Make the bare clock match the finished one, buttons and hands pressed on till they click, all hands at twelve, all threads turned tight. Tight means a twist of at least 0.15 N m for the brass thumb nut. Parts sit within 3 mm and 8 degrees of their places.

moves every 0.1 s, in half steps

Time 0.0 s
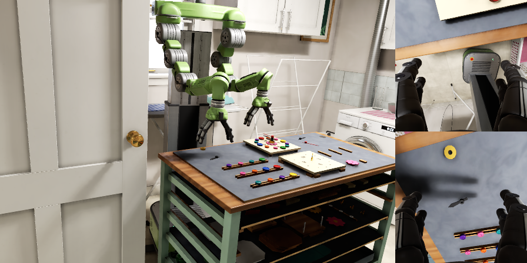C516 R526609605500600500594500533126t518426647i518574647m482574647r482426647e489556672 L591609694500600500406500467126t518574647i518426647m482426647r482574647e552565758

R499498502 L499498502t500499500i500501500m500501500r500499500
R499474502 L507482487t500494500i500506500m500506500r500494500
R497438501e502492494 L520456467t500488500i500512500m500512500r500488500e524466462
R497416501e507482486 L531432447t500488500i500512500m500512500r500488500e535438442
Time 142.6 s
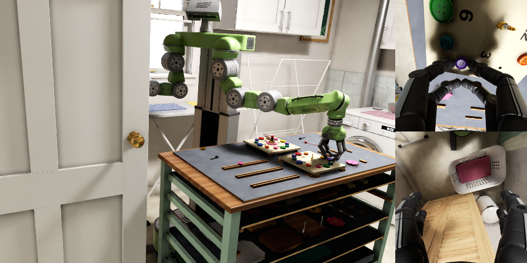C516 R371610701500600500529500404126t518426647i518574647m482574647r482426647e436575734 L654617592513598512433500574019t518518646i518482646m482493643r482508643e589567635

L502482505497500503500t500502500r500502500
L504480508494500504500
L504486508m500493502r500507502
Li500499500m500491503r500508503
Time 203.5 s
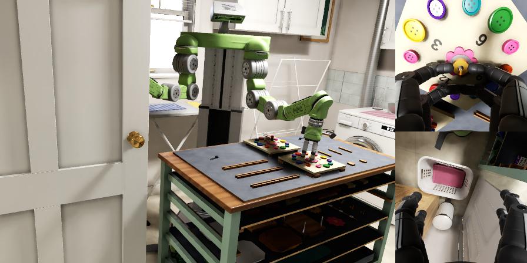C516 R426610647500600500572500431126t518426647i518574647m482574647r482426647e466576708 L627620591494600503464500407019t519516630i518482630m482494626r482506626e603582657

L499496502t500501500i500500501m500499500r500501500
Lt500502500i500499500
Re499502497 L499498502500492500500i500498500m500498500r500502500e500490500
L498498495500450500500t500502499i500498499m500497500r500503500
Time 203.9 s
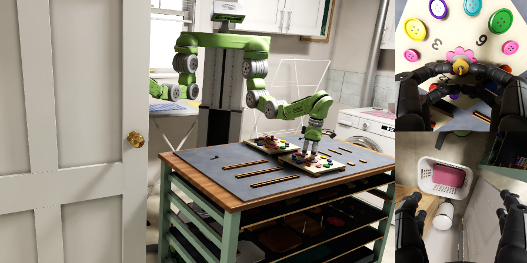C516 R426610647500600500572500431126t518426647i518574647m482574647r482426647e466576707 L627619590493600502469500405023t519518631i518479631m482492627r482508626e603581657

L498496487500406500500t500505500i500495499m500492501r500508501
L501498485500382500500t500505500i500494499m500489503r500511503
L505496485498378499500t500503500i500496500m500489503r500511503
L508498488498376499500i500499500m500492503r500508503
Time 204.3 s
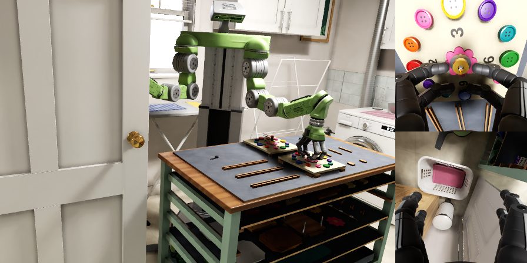C516 R426610647500600500572500431126t518426647i518574647m482574647r482426647e466576707 L628619587494600497549500413033t519523630i518474631m482482629r482518629e603578657

L510498489500376500500t500499500i500503500
L513498492500378500500i500504500
L515498495500378500500
L517498500498378499500
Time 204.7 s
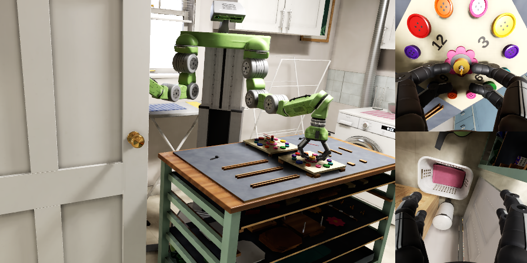C516 R426610647500600500572500431126t518426647i518574647m482574647r482426647e466576707 L631619585499600494599500483028t519522630i518478630m482479630r482521630e602574658

L518498502498376499500
L516498508500376500500
L515496512500378500500
L514498515500378500500
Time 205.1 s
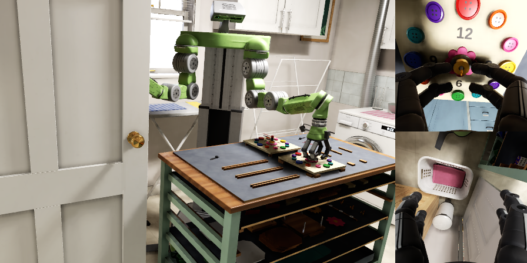C516 R426610647500600500572500431126t518426647i518574647m482574647r482426647e466576707 L635619586505600495576500566028t519522630i518478630m482479630r482521630e602570659

L511498517500378500500
L506498519500376500500e500494500
L502498520500376500500e498504499
L499498521500376500500e498504499
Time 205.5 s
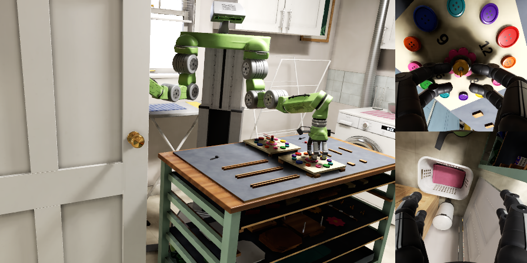C516 R426611647500600500572500431126t518426647i518574647m482574647r482426647e466576707 L636619590507600500497500600028t519522630i518478630m482479630r482521630e602569660

L495496520500376500500e498496499
L492498518500378500500e498498499
L488498517500378500500e498498499
L485500514500376500500e499498497
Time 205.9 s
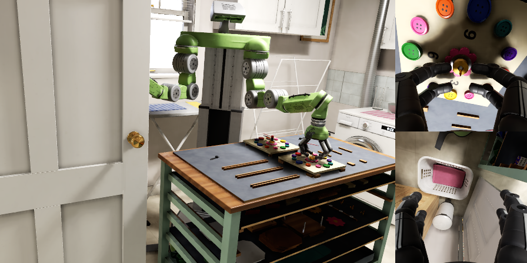C516 R426610647500600500572500431126t518426647i518574647m482574647r482426647e466576707 L634619593504600505421500561028t519522630i518478630m482479630r482521630e602568660

L481500510500376500500e499498497
L481500506500376500500e499500497
L482498502500376500500e501500498
L482498498500376500500
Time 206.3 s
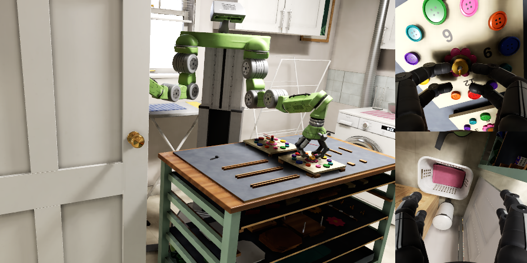C516 R426611647500600500572500431126t518426647i518574647m482574647r482426647e466576707 L630619593499600507403500477028t519522630i518478631m482479630r482521630e602568660

L482498496500384500500e501492498
L490496499500424500500e501502498
L496498501
hold
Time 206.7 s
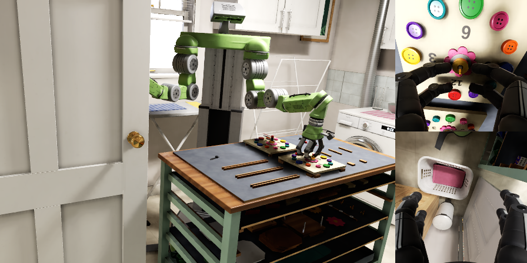C516 R426610647500600500572500431126t518426647i518574647m482574647r482426647e466576707 L628619593496600506422500437028t519522630i518478631m482479630r482521630e602567660

hold
Lt500497500i500503500m500502500r500498500
L499500502t500492500i500508500m500508500r500492500
Lt500499500i500502500m500502500r500498500
Lt500497498i500507496m500506497r500494497
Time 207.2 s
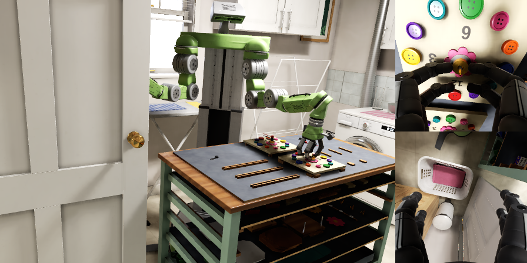C516 R426610647500600500572500431126t518426647i518574647m482574647r482426647e466576707 L628619593496600506422500438021t519518631i518480631m482483630r482517630e602567660

Lt500494495i500514492m500511493r500489493
Lt500489493i500519488m500516489r500484489
Li500518490m500513492r500487492
L499498502500508500500t500487494i500521489m500510496r500490496
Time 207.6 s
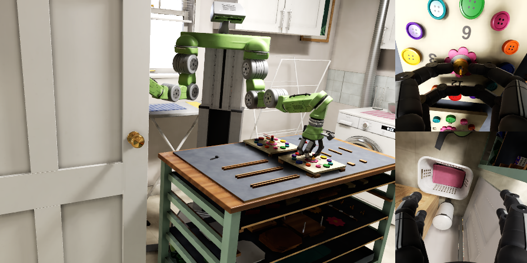C516 R426610647500600500572500431126t518426647i518574647m482574647r482426647e466576707 L628620593496600506422500437019t519517629i518481629m482493623r482507623e602567660

L504498506500548500500m500508498r500492498
L512498508500594500500i500522489
L517500506500620500500m500508496r500492496
L518500504500624500500
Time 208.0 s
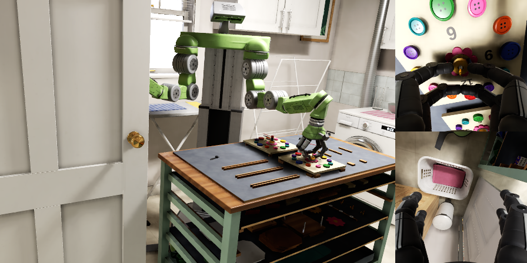C516 R426610648500600500572500431126t518426647i518574647m482574647r482426647e466576707 L631619594499600507401500487019t519516630i518481631m482493626r482506626e602570660

L517500500500624500500
L517500495500626500500
L513500492500624500500
L510500489500624500500
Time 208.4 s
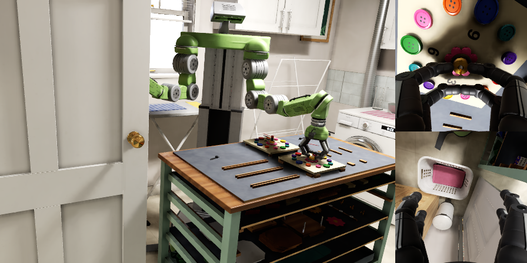C516 R426610647500600500572500431126t518426647i518574647m482574647r482426647e466576707 L635619593505600505428500569019t519516630i518481631m482493626r482506626e603576659

L507500486500624500500
L503500484500624500500
L500500483499624497500
L495500483498624499500
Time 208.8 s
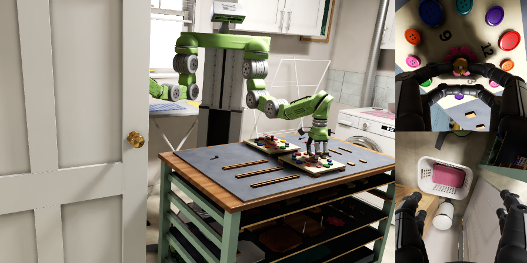C516 R426610647500600500572500431126t518426647i518574647m482574647r482426647e466576707 L636619589507600500507500600019t519516630i518482631m482493626r482506626e603581657

L491500484500624500500
L488500487500624500500
L484500490500624500500
L482500492500624500500
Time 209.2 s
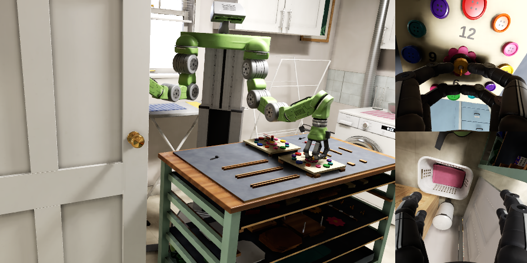C516 R426610647500600500572500431126t518426647i518574647m482574647r482426647e466576707 L634619585504600495582500557019t519516630i518482631m482493626r482506626e604584655

L480500495498624499500e499504497
L479500499498624499500
L480500503500624500500
L480500508500624500500
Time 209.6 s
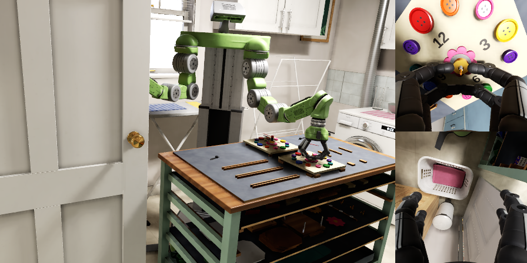C516 R426610648500600500572500431126t518426647i518574647m482574647r482426647e466576707 L630619585499600493596500472019t519516630i518482631m482493626r482506626e604585655

L483500511500624500500
L486500514500624500500
L490500518500624500500
L493500519502624501500
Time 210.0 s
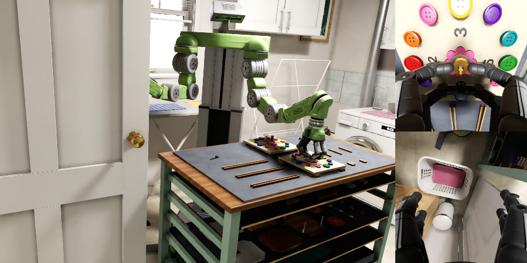C516 R426611648500600500572500431126t518426647i518574647m482574647r482426647e466576707 L627619587495600496549499413019t519516630i518482631m482493626r482506626e603585655

L497500520502622501500
L500500519499614502500
L500500513499574502500
L500500506500532500500
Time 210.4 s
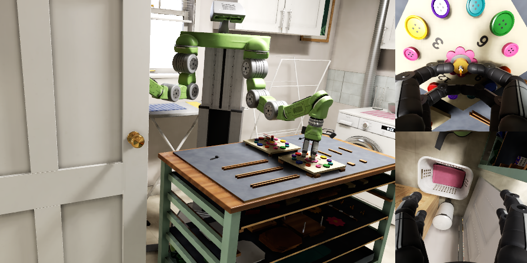C516 R426610648500600500572500431126t518426647i518574647m482574647r482426647e466576707 L627619591493600502466500406019t519516630i518482631m482493626r482506626e603582657

hold
hold
Lt499490494i501517490m500507496r500494496
L499498502t500497499i500506498m500502499r500498499
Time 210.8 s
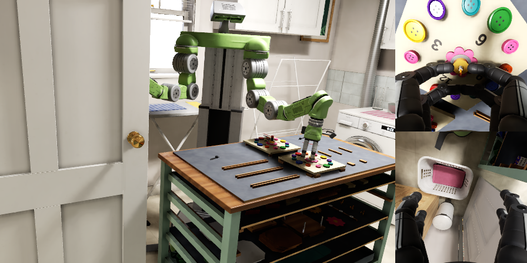C516 R426610647500600500572500431126t518426647i518574647m482574647r482426647e466576707 L627619591494600502463500407019t519516630i518482631m482493626r482506626e603582657

Lt500501500i500500501m500499500r500501500
Re499502497 L497498501500490500500t500502500i500499500e500490500
L498498495500450500500t500502500i500498500m500498500r500502500
L498498487500406500500t500502499i500498499m500497500r500503500
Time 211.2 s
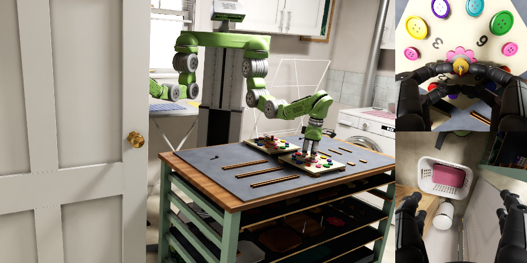C516 R426610647500600500572500431126t518426647i518574647m482574647r482426647e466576707 L627619590494600502477500403022t519518630i518480631m482492626r482508626e603580657

L502500484500382500500t500505499i500495499m500492501r500508501
L505498485500376500500t500504500m500489503r500511503
L508498488500378500500m500490504r500510504
L512498489498378499500t500500501i500499500m500493503r500508503
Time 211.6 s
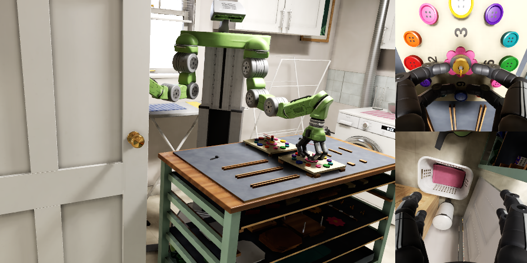C516 R426611647500600500572500431126t518426647i518574647m482574647r482426647e466576707 L628620586494600497559501419031t519523630i518476631m482483628r482517628e603577657

L513496492498376499500i500502500m500496502r500504502
L517496495498376499500m500497501r500503501
L517498500500378500500
L518500504500378500500
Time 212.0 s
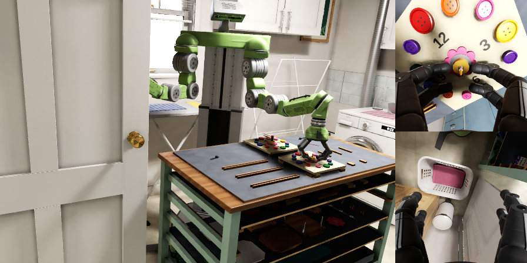C516 R426610647500600500572500431126t518426647i518574647m482574647r482426647e466576707 L631620585500600493600500495029t519522631i518477630m482479630r482521630e602574658

L517498506500378500500i500501500
L516496510500378500500
L512496515498376499500
L509498518498376499500
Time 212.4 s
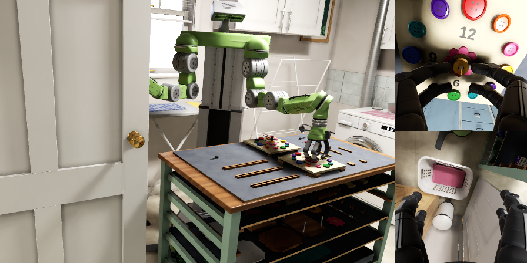C516 R426610647500600500572500431126t518426647i518574647m482574647r482426647e466576707 L635619586505600495567500574028t519522631i518478630m482478630r482522630e602570659

L506498519500378500500e497490501
L503498520500378500500
L499500521500376500500e501500498
L495498520500376500500e501504498
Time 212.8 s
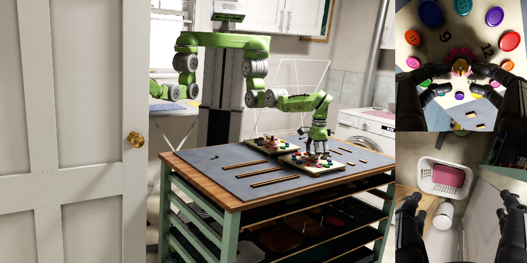C516 R426610647500600500572500431126t518426647i518574647m482574647r482426647e466576707 L636619590507600501486500599028t519522631i518478630m482478630r482522630e602568660

L492498518500376500500e499502497
L488496517500378500500e499496497
L484500516500376500500e499498497
L481500510500376500500e499500497
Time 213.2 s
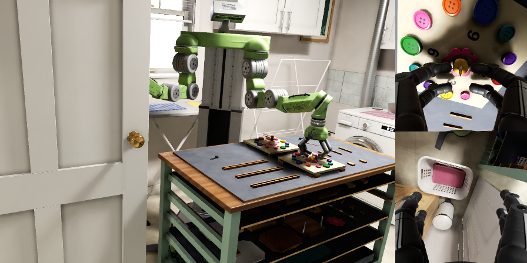C516 R426610647500600500572500431126t518426647i518574647m482574647r482426647e466576707 L634619593504600506414500552028t519522631i518478630m482478630r482522630e602568660

L481498506500376500500e501498498
L480498502500376500500e501498498
L482498498500376500500e501496498
L482498496500384500500
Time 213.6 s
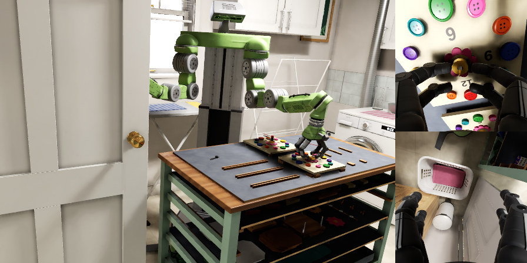C516 R426610647500600500572500431126t518426647i518574647m482574647r482426647e466576707 L630620593498600507406500466028t519522631i518478630m482478630r482522630e602567660

L491498497500426500500
L496498501498470499500
hold
L499498502
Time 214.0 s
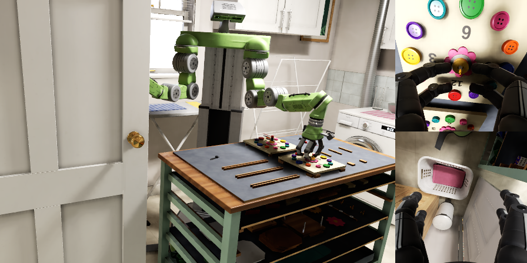C516 R426610647500600500572500431126t518426647i518574647m482574647r482426647e466576707 L628620593496600505422500437028t519522631i518478630m482478630r482522630e601566660

Lt500497500i500503500m500502500r500498500
Lt500491500i500508500m500508500r500492500
L499500502t500498500i500503500m500503500r500497500
Lt500498498i500505498m500505498r500495498
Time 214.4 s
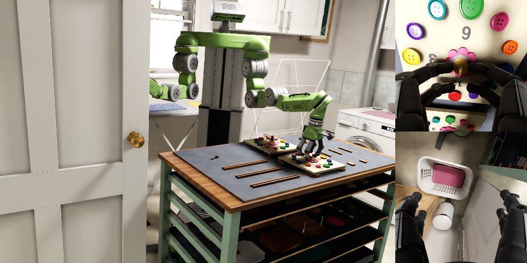C516 R426610647500600500572500431126t518426647i518574647m482574647r482426647e466576707 L628620593496600505422500437021t519518631i518481631m482483630r482517630e601566660

Lt500495495i500511493m500509494r500491494
Lt500489493i500518489m500516490r500484490
hold
Lt500488494i500520489m500511495r500489495
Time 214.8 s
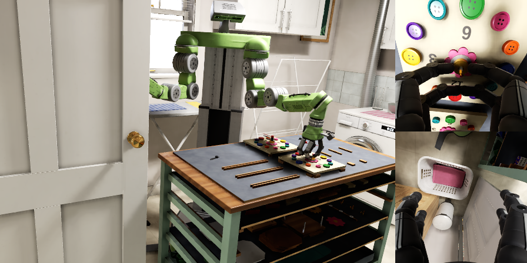C516 R426610647500600500572500431126t518426647i518574647m482574647r482426647e466576707 L628620593496600505422500437018t519516629i518482629m482493623r482507623e601566660

L499498502500508500500t500487494i500521489m500508498r500492498
L504498506500550500500
L512500508500594500500i500522488m500509496r500492496e502522494
L516502508500618500500r500491495
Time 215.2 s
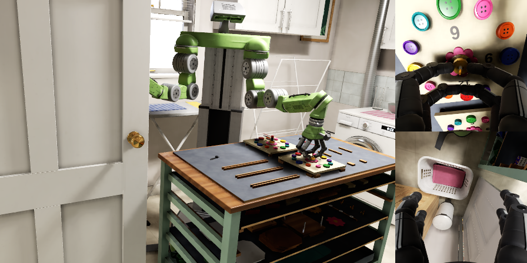C516 R426611648500600500572500431126t518426647i518574647m482574647r482426647e466576707 L630619594499600506403500476017t519515630i518482630m482494626r482507626e602568660

L518502504500624500500
L517502500502626501500
L517502495503626499500
L514502490501626498500
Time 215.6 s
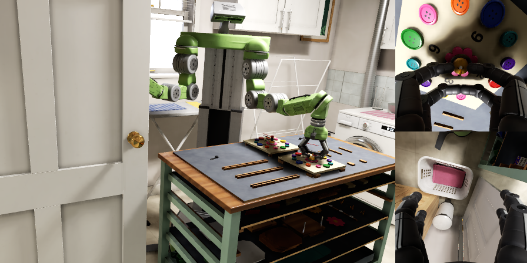C516 R426610648500600500572500431126t518426647i518574647m482574647r482426647e466576707 L634619593504600505420500560017t519515630i518482631m482494626r482506626e602573659

L513502488500626500500
L507502486500624500500
L503502484500624500500
L500502483501626498500
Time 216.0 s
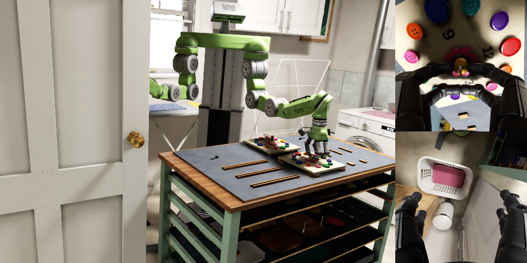C516 R426610647500600500572500431126t518426647i518574647m482574647r482426647e466576707 L636619590506600500496500600017t519515630i518482631m482494626r482506626e603578658

L496502482501626498500
L491502484500624500500
L488502485500624500500
L485502488500624500500
